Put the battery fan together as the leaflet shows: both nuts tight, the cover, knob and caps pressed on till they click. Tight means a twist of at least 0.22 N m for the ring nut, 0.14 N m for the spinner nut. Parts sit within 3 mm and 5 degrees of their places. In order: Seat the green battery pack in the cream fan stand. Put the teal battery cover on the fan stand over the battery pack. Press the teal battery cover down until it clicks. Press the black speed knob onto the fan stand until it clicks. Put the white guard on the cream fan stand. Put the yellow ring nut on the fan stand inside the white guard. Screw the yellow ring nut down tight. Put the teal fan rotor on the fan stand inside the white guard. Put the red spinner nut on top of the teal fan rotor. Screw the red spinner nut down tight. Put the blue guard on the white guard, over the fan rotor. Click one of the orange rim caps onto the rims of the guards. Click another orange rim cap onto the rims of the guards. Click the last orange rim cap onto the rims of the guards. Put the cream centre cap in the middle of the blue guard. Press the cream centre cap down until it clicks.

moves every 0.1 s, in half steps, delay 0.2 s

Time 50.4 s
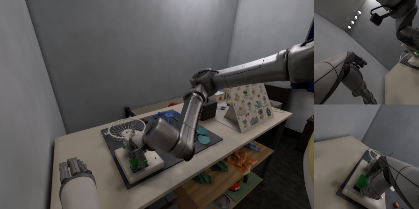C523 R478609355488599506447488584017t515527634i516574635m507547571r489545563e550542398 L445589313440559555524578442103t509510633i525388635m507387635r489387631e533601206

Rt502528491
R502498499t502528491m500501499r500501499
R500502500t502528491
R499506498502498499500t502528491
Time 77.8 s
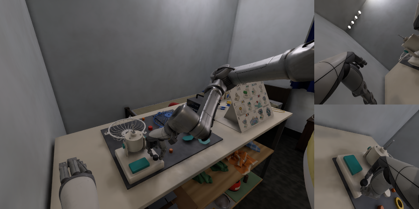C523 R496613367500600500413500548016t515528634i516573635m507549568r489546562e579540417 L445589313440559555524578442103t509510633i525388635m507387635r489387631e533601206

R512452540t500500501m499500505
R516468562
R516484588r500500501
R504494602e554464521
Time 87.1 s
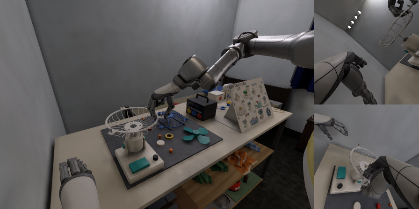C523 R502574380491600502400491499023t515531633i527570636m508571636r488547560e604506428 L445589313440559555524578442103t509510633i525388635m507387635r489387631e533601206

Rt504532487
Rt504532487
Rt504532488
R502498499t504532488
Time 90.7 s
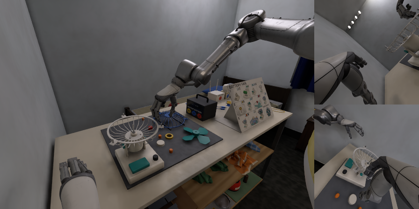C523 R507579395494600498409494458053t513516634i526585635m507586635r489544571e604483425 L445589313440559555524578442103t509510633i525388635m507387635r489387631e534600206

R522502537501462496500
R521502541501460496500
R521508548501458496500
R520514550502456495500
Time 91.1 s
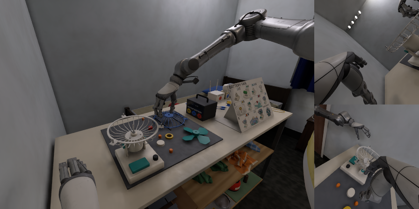C523 R510579404496600499422496437053t513516634i526585635m507586635r489544571e606489426 L445589313440559555524578442103t509510633i525388635m507387635r489387631e533601206

R517530543501460496500
R514546533501468497500e469544502
R512570523501478497500e468548501
R510588516503484497500e464556500
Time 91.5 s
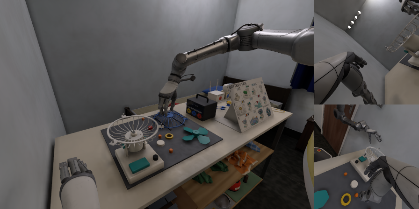C523 R513584414499600498444498417053t513516634i526585635m507586635r489544571e603500427 L445589313440559555524578442103t509510633i525388635m507387635r489387631e533601206

R505598509e467562497
R503596503502496499500e473560495
R502574499
R501550497
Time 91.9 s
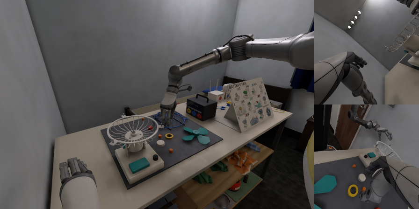C523 R515600418500600499452499412053t513516634i526585635m507586635r489544571e598509427 L445589313440559555524578442103t509510633i525388635m507387635r489387631e533601206

R501524497
hold
hold
hold
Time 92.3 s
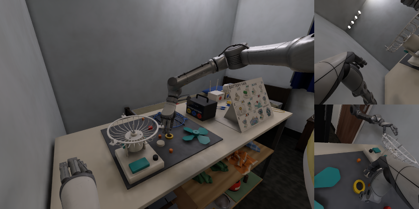C523 R515613418500600499453499412053t513516634i526585635m507586635r489544571e596517426 L445589313440559555524578442103t509510633i525388635m507387635r489387631e533601206

hold
R501516497
R501532497501502502500
R501538497
R502532499
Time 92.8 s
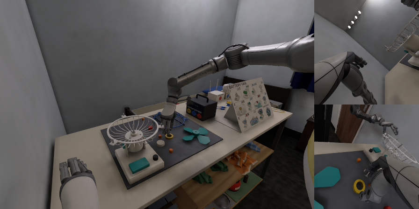C523 R515614418500600500453500412053t513516634i526585635m507586635r489544571e595517426 L445589313440559555524578442103t509510633i525388635m507387635r489387631e533601206

R501524497502500499500
R501518497t500503500i500498500m500498500e484510497
Rt501506500i500495500m500495500
Ri500495500m500495500
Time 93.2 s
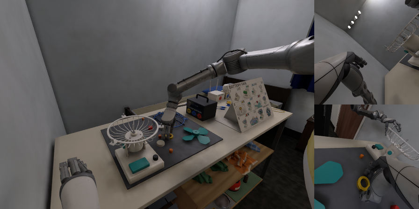C523 R515621418500600500452500412053t513516634i526585635m507586635r489544571e594523425 L445589313440559555524578442103t509510633i525388635m507387635r489387631e533601206

Rt501504500i500495500m500495500
Rt500503500i500495500m500495500
Rt500503500i500495500m500495500
Rt500498500i500494500m499500500
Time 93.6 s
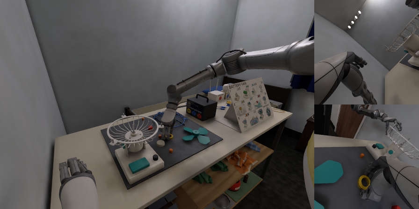C523 R515622418500600500452500412043t514522634i526581635m507581635r489544571e593522425 L445589313440559555524578442103t509510633i525388635m507387635r489387631e533601206

R502502499t500502500i499498500m500499500
Rt501510499i499496499m500496499r500500498
Rt501517497i499493498m500492498r500500497
R502496499t501517496i499492498m500492497r500500497
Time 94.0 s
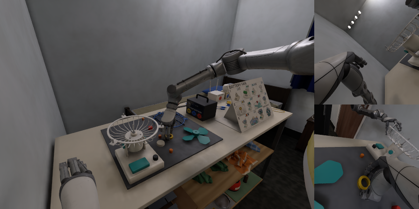C523 R515622418500600500452500412041t514521634i526578636m507579635r489544571e593523425 L445589313440559555524578442103t509510633i525388635m507387635r489387631e533601206

R502470499t501517496i499490498m500491497r500500497
R502438499t501517496r500500497
R501408497t501517497r500501497e518442509
R501394497t501517497r500501497e515434507
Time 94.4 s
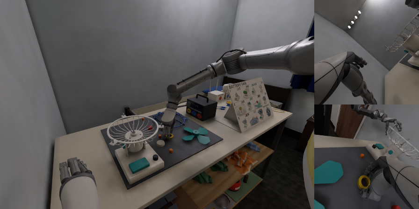C523 R515620418500600500452500412038t514524634i526578635m507577635r489544567e594521425 L445589313440559555524578442103t509510633i525388635m507387635r489387631e533601206

R499388496500498500500t501517497r500501497e515436507
R493390492498494501500t501517496r500501497e511442500
R483398483497488499500t501517496r500501497
R474410475499480498500t501517496r500501498
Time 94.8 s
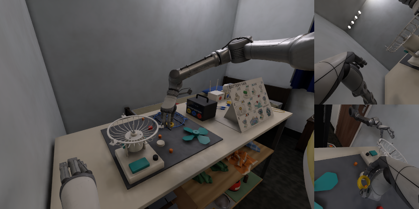C523 R515597417499600501453500412038t514523634i526578635m507577635r489545563e600504427 L445589313440559555524578442103t509510633i525388635m507387635r489387631e533601206

R465432466499470498500t501517496
R455452456499462498500t501517496
R442468444500452500500t501517496e408502479
R431480435500442500500t501517496e382508467
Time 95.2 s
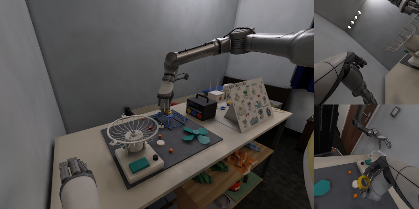C523 R510581413500600500466500406038t514523634i526578635m507577635r489546560e595500426 L445589313440559555524578442103t509510633i525388635m507387635r489387631e533601206

R422482428500436500500t501517496e367514454
R420482424500436500500t501517496e365514442
R422480424502434499500t501517496
R425480427502436499500t501517496
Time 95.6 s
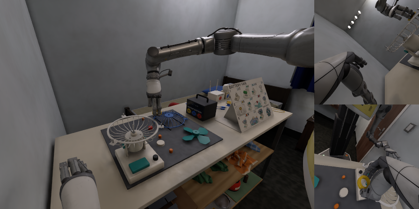C523 R495576400500600500506500400038t514523634i526578635m507577635r489546560e573501420 L445589313440559554524578442103t509510633i525388635m507387635r489387631e533601206

R432484435502442499500t501517496
R443488446500452500500t501517496m499492498e404510413
R461492461501464502500t501517496e427504432
R476498474503476501500t501517496
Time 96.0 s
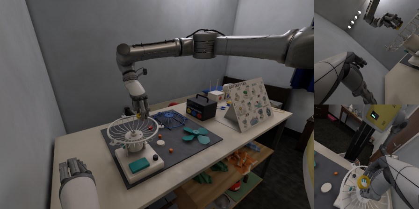C523 R479572385500600500550500414038t514523634i526578635m507577635r489546560e547504404 L445589313440559555524578442103t509510633i525388635m507387635r489387631e533601206

R489514487503488501500t501517496
R499534496t501517496
R502548499t501517496
R503550501500500500500t501517496
